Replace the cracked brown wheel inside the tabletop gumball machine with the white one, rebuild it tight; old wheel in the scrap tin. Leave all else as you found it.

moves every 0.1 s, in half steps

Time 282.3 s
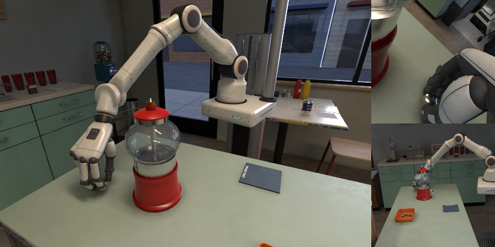C521 R429609383500600501473501404022t521544676i534586678m509587678r486558583l470558575e499480466

R501444503
R501428503r499502498l500501498
R502408501
R502398501
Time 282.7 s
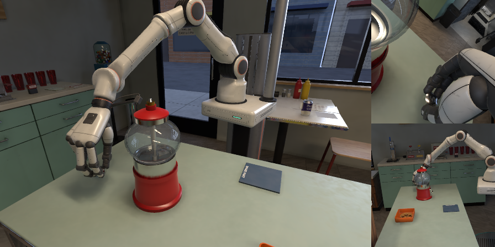C521 R429594383500600500473500404022t521544676i534586678m509587678r486560580l469559573e503473469

R502390501r500502499
R502388501
R502390501
R502390501
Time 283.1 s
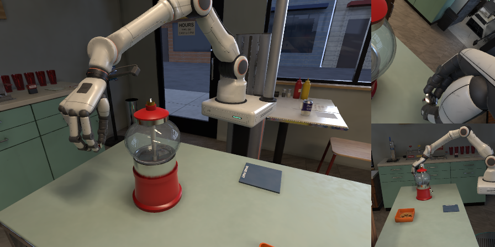C521 R429574383500600500473500404022t521544676i534586678m509587678r486561580l469559572e509465473

R504388500501496498500
R512392500501490498500
R520404498500482500500
R528420496500474500500
